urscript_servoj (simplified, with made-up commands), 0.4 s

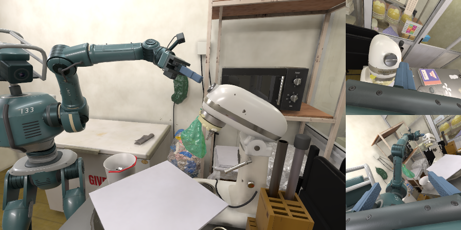R joints 74 33 -13 112 -52 73 15, 307 -86 500, -17 98 -7, 91 13 -39, 110. L joints 141 1 96 80 -86 -52 128, 467 652 474, 75 52 -42, 63 -75 20, 0. Torso joints 374. Camera 953 412 523, -91 30 -29, 31 95 -1
right: servoj([1.2851, 0.5814, -0.2218, 1.9577, -0.9059, 1.2678, 0.2693])
right: rq_move(0)
left: servoj([2.4580, 0.0122, 1.6727, 1.4022, -1.5037, -0.9051, 2.2417])
left: rq_move(255)
set_torso([0.374])

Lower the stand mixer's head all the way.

right: servoj([1.2851, 0.5823, -0.2202, 1.9575, -0.9042, 1.2689, 0.2692])
left: servoj([2.3902, 0.2678, 1.5633, 0.9357, -1.7018, -1.0446, 2.3739])
